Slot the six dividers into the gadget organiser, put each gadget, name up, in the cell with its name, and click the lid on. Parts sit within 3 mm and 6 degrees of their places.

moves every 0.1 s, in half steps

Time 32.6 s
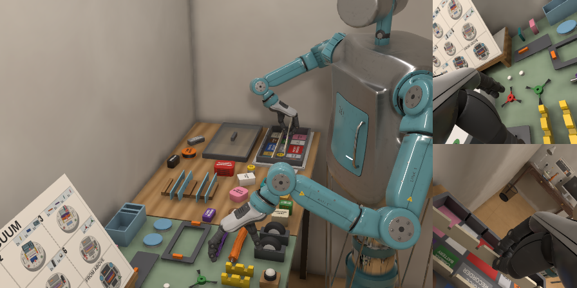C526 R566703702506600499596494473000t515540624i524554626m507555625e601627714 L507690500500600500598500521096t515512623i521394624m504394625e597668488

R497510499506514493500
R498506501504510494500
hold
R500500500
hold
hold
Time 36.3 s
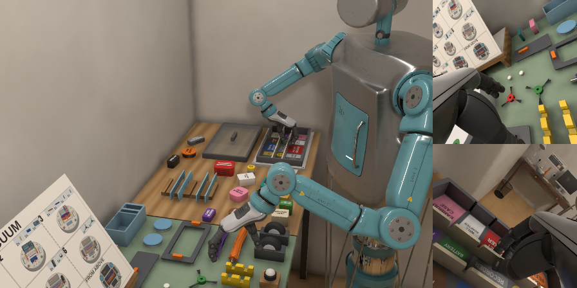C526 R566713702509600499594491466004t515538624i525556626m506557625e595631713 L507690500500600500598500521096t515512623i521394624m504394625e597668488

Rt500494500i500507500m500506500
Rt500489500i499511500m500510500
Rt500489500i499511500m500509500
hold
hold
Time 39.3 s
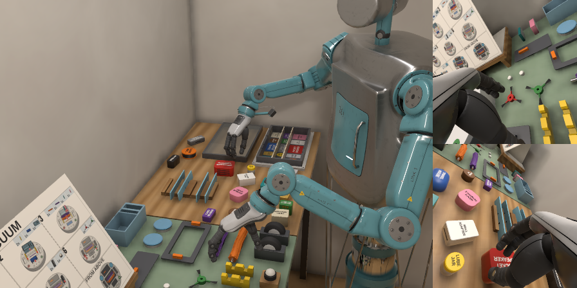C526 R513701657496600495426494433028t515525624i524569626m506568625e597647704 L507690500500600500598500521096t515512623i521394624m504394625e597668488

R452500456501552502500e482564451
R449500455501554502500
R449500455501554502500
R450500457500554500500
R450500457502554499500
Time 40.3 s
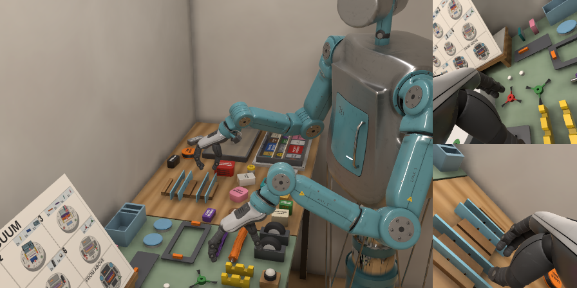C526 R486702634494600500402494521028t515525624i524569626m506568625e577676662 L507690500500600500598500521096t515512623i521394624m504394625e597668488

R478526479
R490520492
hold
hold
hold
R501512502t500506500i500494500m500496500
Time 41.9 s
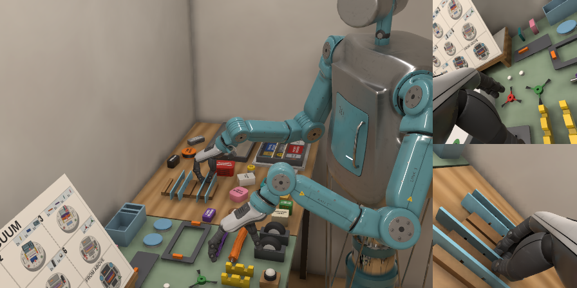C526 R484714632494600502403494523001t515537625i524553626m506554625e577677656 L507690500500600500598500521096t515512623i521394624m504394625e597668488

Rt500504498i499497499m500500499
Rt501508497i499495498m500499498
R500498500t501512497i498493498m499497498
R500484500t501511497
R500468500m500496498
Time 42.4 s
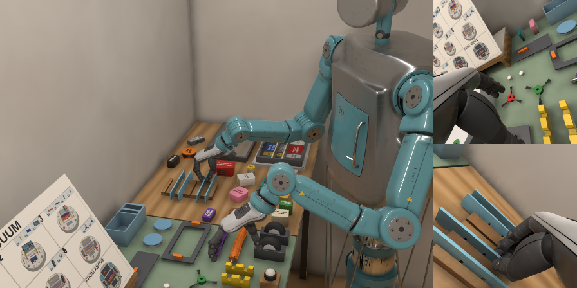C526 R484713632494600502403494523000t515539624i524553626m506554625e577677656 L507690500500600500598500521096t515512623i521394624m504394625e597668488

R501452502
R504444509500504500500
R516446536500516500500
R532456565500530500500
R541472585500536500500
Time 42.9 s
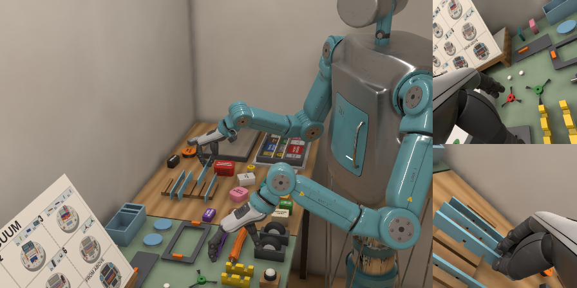C526 R488700640494600502406493534000t515539624i524553626m507554625e577677659 L507690500500600500598500521096t515512623i521394624m504394625e597668488

R545488594500538500500
R548498597500538500500
R552500595501538497500e545500526
R555500592501538497500e544498524
R558500590500538500500e546500519
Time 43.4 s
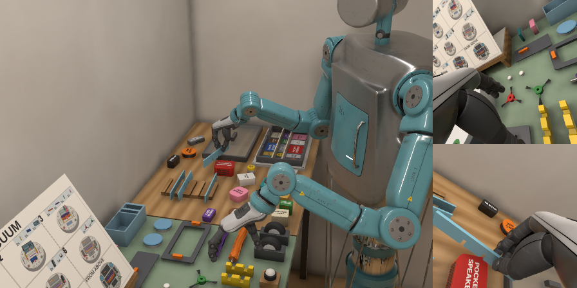C526 R500698662495600503421494561000t515539624i524553626m507554625e589677665 L507690500500600500598500521096t515512623i521394624m504394625e597668488

R564502588500538500500e550500513
R567502584502538499500e548498509
R569500581502538499500
R573500579502538499500
R576500575502538499500
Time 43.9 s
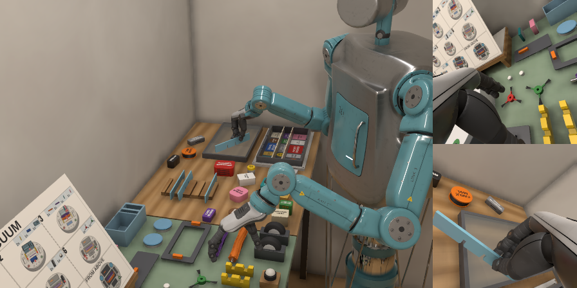C526 R517698685496600505447494584000t515539624i524553626m507554625e602677667 L507690500500600500598500521096t515512623i521394624m504394625e597668488

R579500572502538499500
R583500568500538500500e547494496
R586500564499538498500e547492496
R589502561501538497500e549490496
R589500556502538499500e555480510
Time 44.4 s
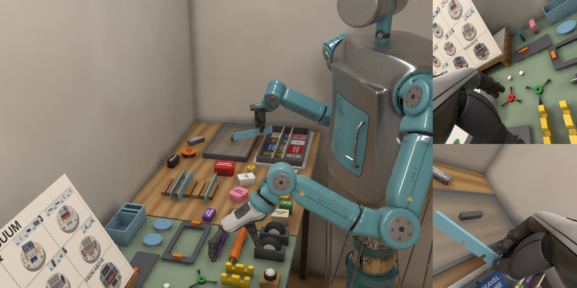C526 R541698705499600506482494598000t515539624i524553626m507554625e615675665 L507690500500600500598500521096t515512623i521394624m504394625e597668488

R594500552502538499500e561472523
R595500549500538500500e561470518
R595500545500538500500e552478498
R593500541500536500500e543486483
R579504534501530497500e533490481
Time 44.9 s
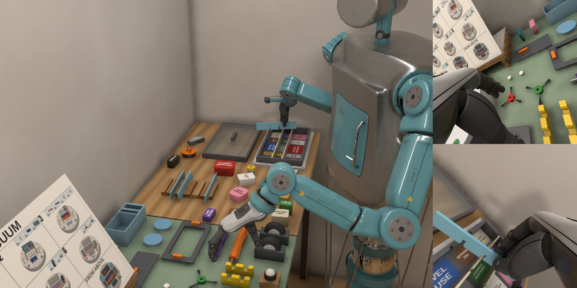C526 R564698716500600506513494599000t515539624i524553626m507554625e630669667 L507690500500600500598500521096t515512623i521394624m504394625e597668488

R565508528501524497500e525492482
R546518519500514500500e519494485
R527526512500506500500
R513520505
hold
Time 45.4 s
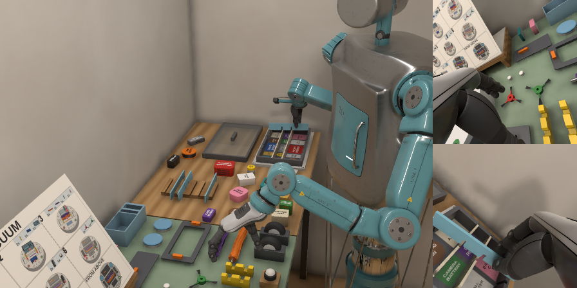C526 R578703722501600506528494596000t515539624i524553626m507554625e635668663 L507690500500600500598500521096t515512623i521394624m504394625e597668488

hold
hold
R500504500501504502500
R501510502501506506500
R501514502500506509500
R501512502499506507500
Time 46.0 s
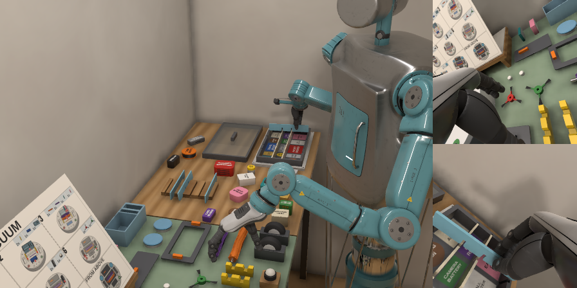C526 R578704722498600506531495595000t515539624i524553626m507554625e635668661 L507690500500600500598500521096t515512623i521394624m504394625e597668488

R501506502500504504500
hold
hold
R500502500
R500504500500502500500
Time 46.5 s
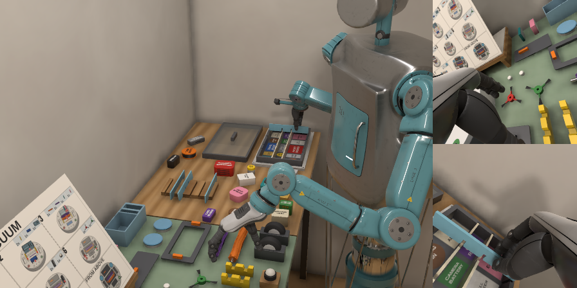C526 R578706722496600506533496594000t515539624i524553626m507554625e635669660 L507690500500600500598500521096t515512623i521394624m504394625e597668488

R500506500
R500506500
R500506500e506494504
R500506500e509490509
Re508492507
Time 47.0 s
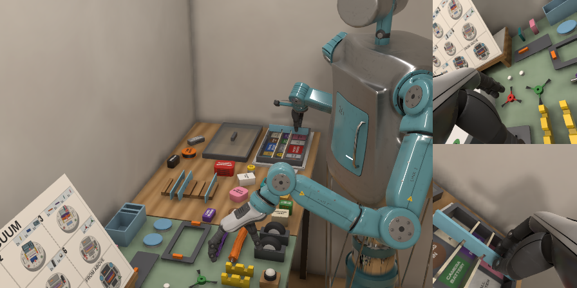C526 R578707722496600506534496594000t515539624i524553626m507554625e635668660 L507690500500600500598500521096t515512623i521394624m504394625e597668488

hold
hold
R501502497501498502500t501509497m499497499e508496503
R503506497e516490506
Re511490510
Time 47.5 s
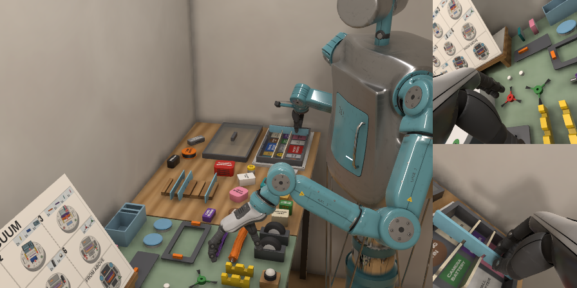C526 R578708722495600506533496594000t515539624i524553626m506554625e637667661 L507690500500600500598500521096t515512623i521394624m504394625e597668488

R501502502499502498500e503490516
R499502503e502490519
R498502501499500498500e504490518
Re503494512
hold
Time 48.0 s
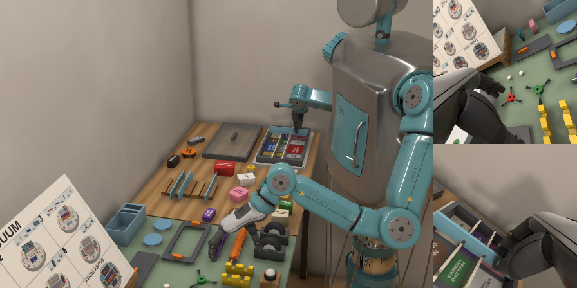C526 R578708722497600506533496594000t515539624i524553626m506554625e638664665 L507690500500600500598500521096t515512623i521394624m504394625e597668488

hold
R500508500499500498500e499498507
R498516501500502496500e498496514
R498520501e499494513
R498520501e503492512
R500520500e505492511
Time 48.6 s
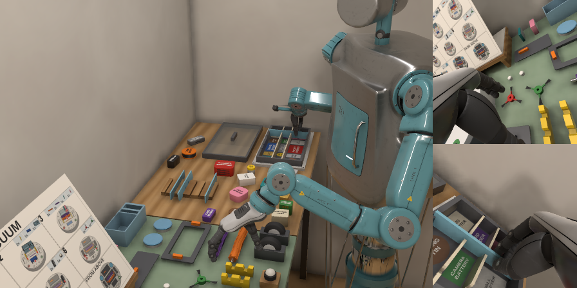C526 R578712722499600506534495594000t515539624i524553626m506554625e638663668 L507690500500600500598500521096t515512623i521394624m504394625e597668488

R500514500e505492511
R500508500e503494507
hold
hold
Rt501507498i499495498m500497499
Rt500502499i500498499m500499499e502496505
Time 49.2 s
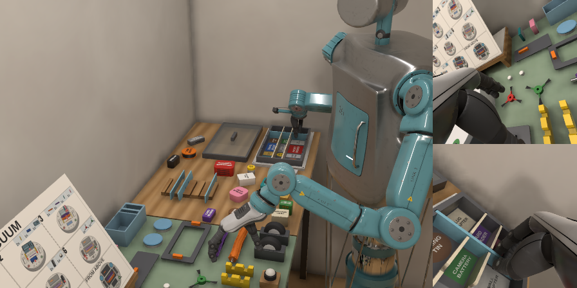C526 R578714722499600506534495594000t515539624i524552626m506554625e639662670 L507690500500600500598500521096t515512623i521394624m504394625e597668488

Rt500499500i500501500m500501500
Rt500499500i500502500m500502500e503494507
Rt500498500i500502500m500502500
R500500500t500498500i500503500m500503500
Rt500495500i500507500m500506500
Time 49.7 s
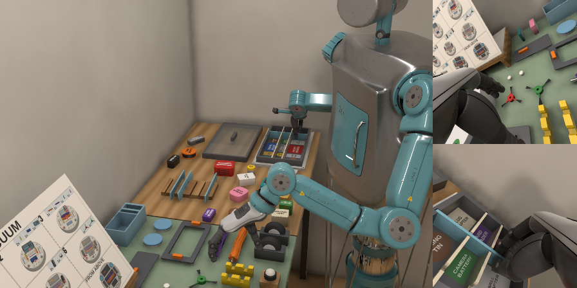C526 R578714722499600506534495594004t514536624i524555626m506556625e639661671 L507690500500600500598500521096t515512623i521394624m504394625e597668488

Rt501490500i500512500m500511500
Ri500512500m500510500
Rt500493500
Rt500497500i500503500
hold
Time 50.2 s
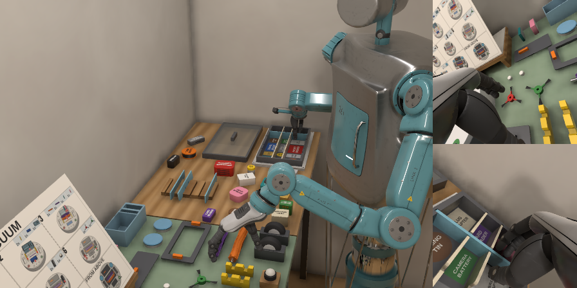C526 R578714722499600506534495594027t515526624i524568626m506568625e639661671 L507690500500600500598500521096t515512623i521394624m504394625e597668488

R500496500
R496474500500496500500
R487450499500492500500
R463446497500486500500
R437454496500480500500e469498543
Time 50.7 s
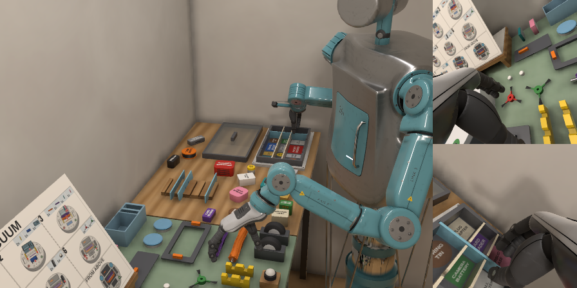C526 R574706722498600506529495596028t515526624i524568626m506568625e638660674 L507690500500600500598500521096t515512623i521394624m504394625e597668488

R411470492500472500500e449502552
R397482492499470498500e435508549
R392492490500468500500e428508544
R391498488500468500500e426506540
R391500483500468500500e425506534
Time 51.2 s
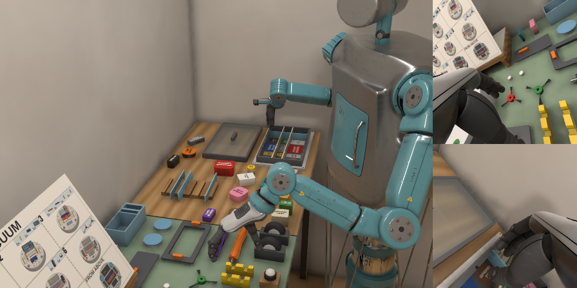C526 R548701719498600505502495600028t515526624i524568626m506568625e622661687 L507690500500600500598500521096t515512623i521394624m504394625e597668488

R392500479500470500500e423504528
R395500473500470500500e424502521
R397498466500468500500e426500516
R400498458500468500500e428500511
R403500452501468502500e428500506
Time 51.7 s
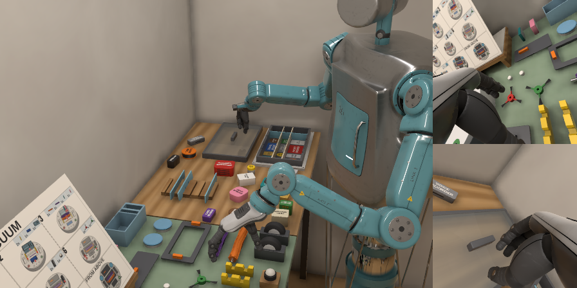C526 R520701711497600505474494596028t515526624i524568626m506568625e601662692 L507690500500600500598500521096t515512623i521394624m504394625e597668488

R406500444499468503500
R412500437498468501500
R421498426500468500500
R430500418500470500500
R437500410500470500500
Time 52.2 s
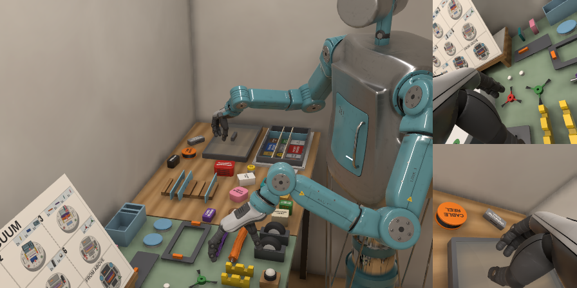C526 R498701694496600505448494585028t515526624i524568626m506568625e583663689 L507690500500600500598500521096t515512623i521394624m504394625e597668488

R446500406498468501500
R457500401498468501500
R466500397500468500500e467508471
R474500393501468502500e470508472
R482500392500470500500
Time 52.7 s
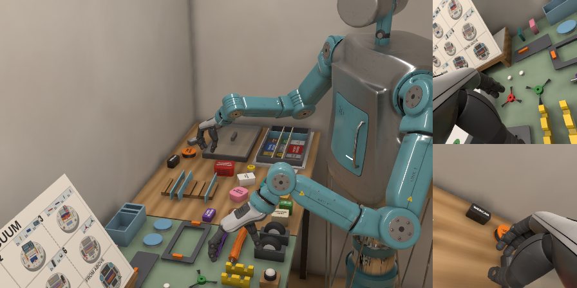C526 R487701667495600504426494566028t515526624i524568626m506568625e573666681 L507690500500600500598500521096t515512623i521394624m504394625e597668488

R491500392500470500500
R494498391498468501500
R501500390498468501500
R506500392500468500500
R509502393500470500500e484508464
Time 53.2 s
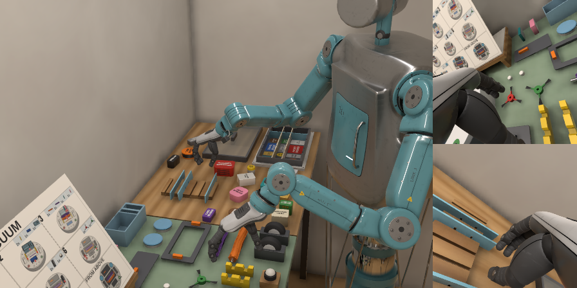C526 R486701638494600503410494543028t515526624i524568626m506568625e568669671 L507690500500600500598500521096t515512623i521394624m504394625e597668488

R510502397500470500500e482506464
R510504410500474500500
R507508429500480500500
R506518451499488498500
R504524470
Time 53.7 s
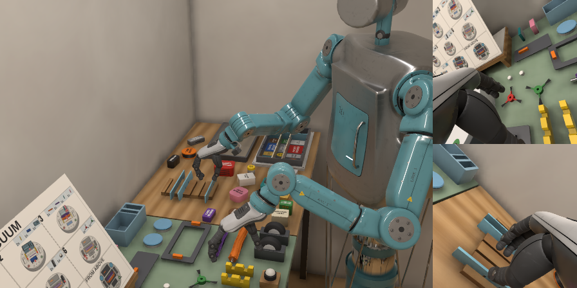C526 R488703618494600502403494524028t515526624i524568626m506568625e565671662 L507690500500600500598500521096t515512623i521394624m504394625e597668488

R502518484
R500508496498500501500
hold
hold
R500510500t500503500i500496500m500498500
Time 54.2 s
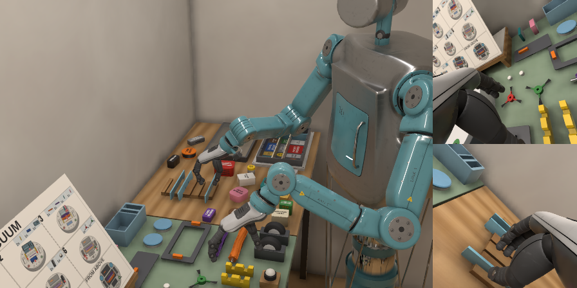C526 R488706615494600501403494523028t515526624i524568626m506568625e565672661 L507690500500600500598500521096t515512623i521394624m504394625e597668488

R500522500t500506500i500494500m500496500
R500528500i500494500m500496500
R501528502t500505500i500494500m500496500
R501526502t500504500i500494500m500496500
R500522500t500504500i500494500m500496500
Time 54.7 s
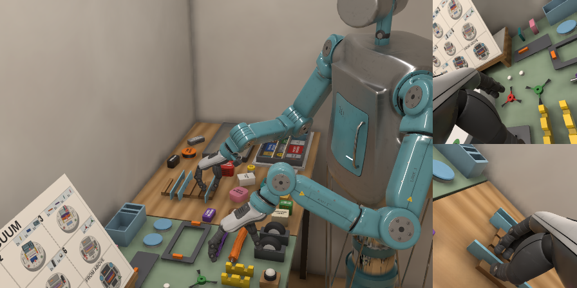C526 R488712615494600501403494523014t515532624i524560626m506563625e567673660 L507690500500600500598500521096t515512623i521394624m504394625e597668488

Rt500504500i500494499m500496500
R500504500t500504500i500494499m500496500
Rt500504500i500494500m500495500
Rt500505500m500495500
Rt500499500i499501500m500495500
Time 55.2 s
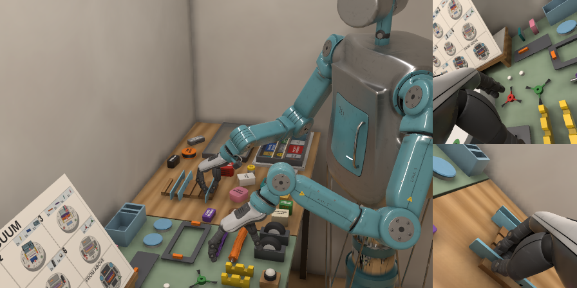C526 R488714615494600501403494523002t515537625i525553626m506556625e567673660 L507690500500600500598500521096t515512623i521394624m504394625e597668488

Ri499501499m500495500
Rt500504499i499496499m500500499
R502498499t500509498i499493499m500500499
R502484499t501513496i499492497m500498498
R500466500t501513496i498491497m500496498
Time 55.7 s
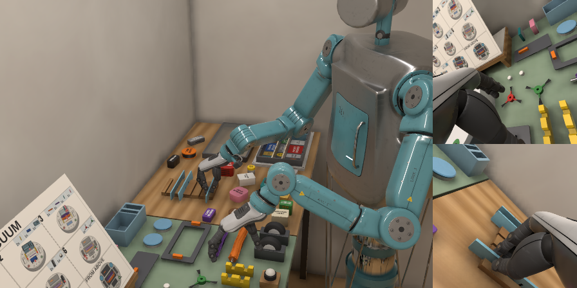C526 R488713615494600501403494523000t515538625i524552626m506554625e567673660 L507690500500600500598500521096t515512623i521394624m504394625e597668488

R499450503i498493497
R501444513e485488516
R508448542i498495498e497484541
R515456572
R521474594t503513496i499497499
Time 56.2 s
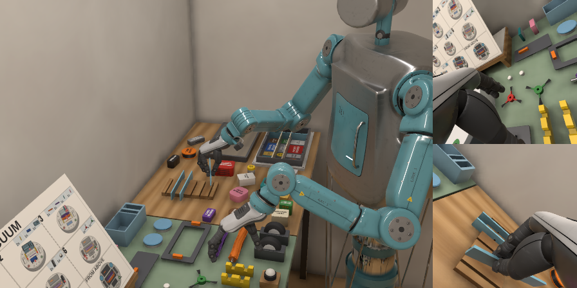C526 R489701621494600501403494523000t514537625i523549625m507554625e567670668 L507690500500600500598500521096t515512623i521394624m504394625e597668488

R523488604
R528498606
R533500602502498499500
R533502588502484499500
R533500573500470500500e551426593
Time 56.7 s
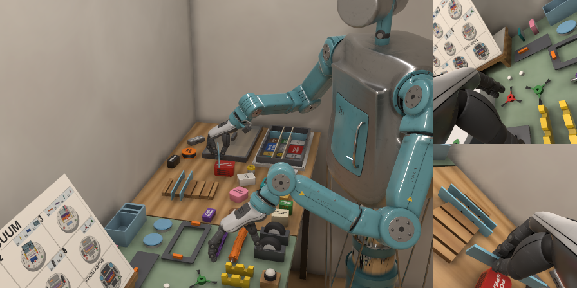C526 R497698649494600501402494518000t514537625i524550625m507554625e581661691 L507690500500600500598500521096t515512623i521394624m504394625e597668488

R535500563500464500500t504513495
R539500557500464500500
R542500554500462500500
R545500552499462498500
R548500548499462498500
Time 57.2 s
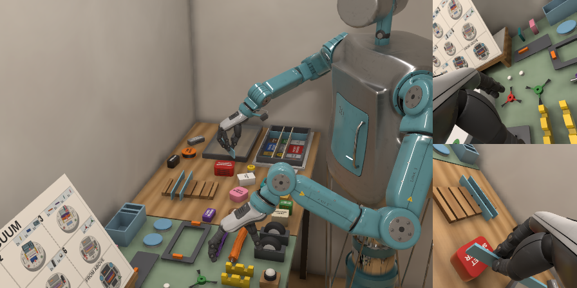C526 R508698665494600499401494484000t515538624i524550626m507554625e593635711 L507690500500600500598500521096t515512623i521394624m504394625e597668488

R552502542500462500500
R557502538500462500500e549446515
R560502536501464497500e550460508
R562500536502464499500e552468503
R562500531502462499500e557488496
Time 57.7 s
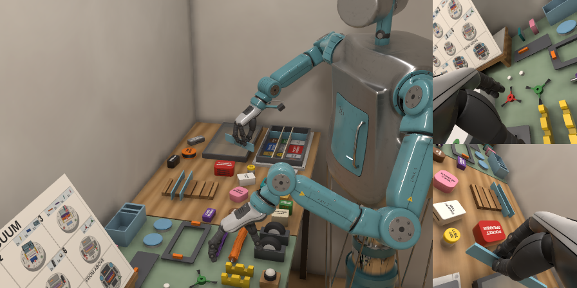C526 R523698674495600497412494452000t515538624i524550626m507554625e605621715 L507690500500600500598500521096t515512623i521394624m504394625e597668488

R563500527502462499500e567510487
R565500521500462500500t504513496i499495498e567528478
R567500516500460500500e568540471
R569500511499460498500e562544467
R570502508499460498500e552544465
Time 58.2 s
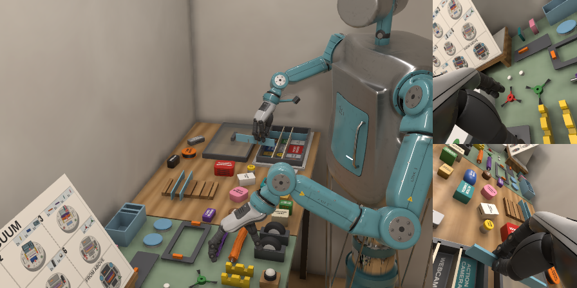C526 R540698680496600496434494425000t515537625i524549625m507554625e623628709 L507690500500600500598500521096t515512623i521394624m504394625e597668488

R569502506499462498500e546538466
R569502506500462500500e543538463
R568502504502462499500e536536464
R567504503501462497500e529532467
R563510502501464497500e523532468
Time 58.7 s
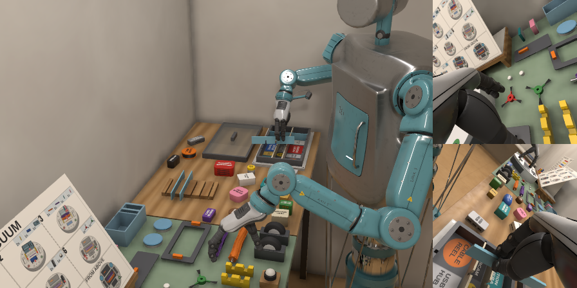C526 R558698681497600494463493407000t515537625i524549625m507554625e634637699 L507690500500600500598500521096t515512623i521394624m504394625e597668488

R547520503501478497500t505513496e518534468
R531526501e512534468
R515520500501498497500e506522480
R504508500
hold
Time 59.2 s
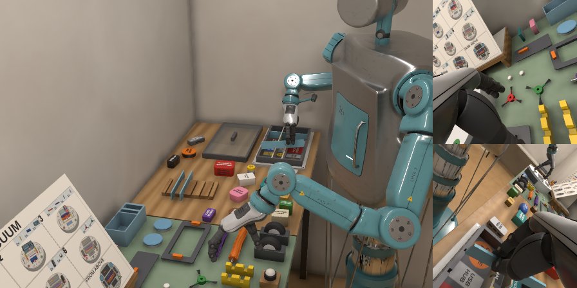C526 R566702681498600494472494404000t515537625i524549625m507554625e637644693 L507690500500600500598500521096t515512623i521394624m504394625e597668488

hold
R499504498502512504500
R499510498502526505500
R499512498502532505500
R498510496502530505500
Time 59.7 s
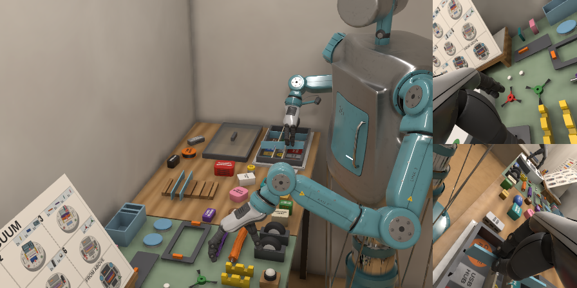C526 R565704681495600496458494409000t515537625i524549625m507554625e641645688 L507690500500600500598500521096t515512623i521394624m504394625e597668488

R499506498504520505500
hold
hold
Rt506514496
hold
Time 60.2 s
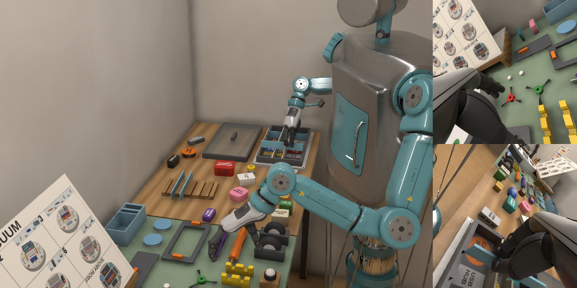C526 R565705681493600498451495413000t515537625i524549625m507554625e644646684 L507690500500600500598500521096t515512623i521394624m504394625e597668488

R502502499498500501500
R502504499
R499506498
R499506498
R500506500
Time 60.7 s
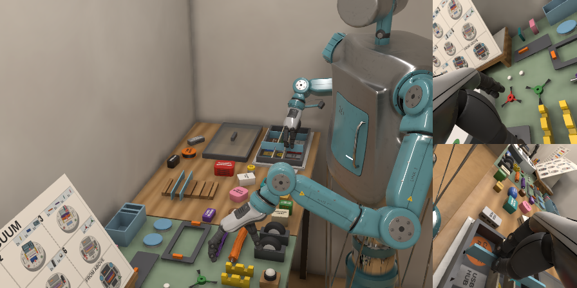C526 R565706680492600498451494413000t516537625i524549625m507554625e644647684 L507690500500600500598500521096t515512623i521394624m504394625e597668488

R500504500
hold
R500502500
hold
hold
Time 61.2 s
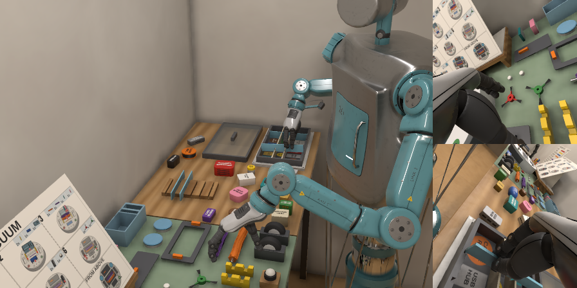C526 R565707681492600498451494413000t516537625i524549625m507554625e644647684 L507690500500600500598500521096t515512623i521394624m504394625e597668488

hold
R498500501503498501500
R498502501503496503500
R498502501504498505500
R499502498502502504500
R499502498
